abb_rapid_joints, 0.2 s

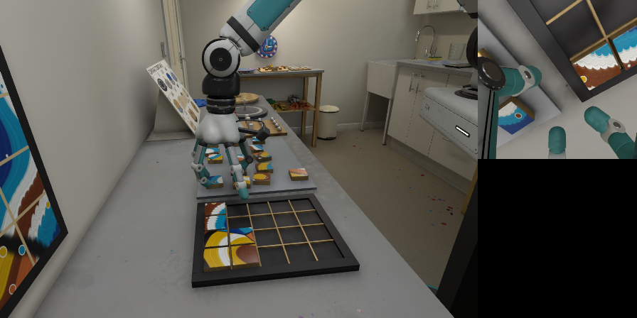R joints -17 41 92 4 43 -8, 635 189 71, 6 6 -100, 92 37 8, 56, tips 0 -36 147, 113 -37 129, 21 29 146, -21 29 147, -111 -36 131. Torso joints 710. Camera 451 714 364, 23 -88 -41, -97 -24 -4
MoveAbsJ [-17.1,40.7,92.1,3.5,42.5,-7.6], vmax, fine, tool0;
g_MoveTo 56.0;
Set_thumb [0.0,-36.5,147.1];
Set_index [112.7,-36.6,129.3];
Set_middle [20.8,28.7,146.3];
Set_ring [-21.3,29.1,146.6];
Set_little [-111.2,-36.0,130.7];
Set_torso [710.1];

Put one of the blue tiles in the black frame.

MoveAbsJ [-12.8,45.2,84.3,1.3,49.1,-10.9], vmax, fine, tool0;
g_MoveTo 56.1;
Set_thumb [0.0,-36.0,147.0];
Set_index [112.4,-36.5,129.7];
Set_middle [20.7,28.8,146.2];
Set_ring [-21.4,29.5,146.6];
Set_little [-113.1,-36.6,128.8];
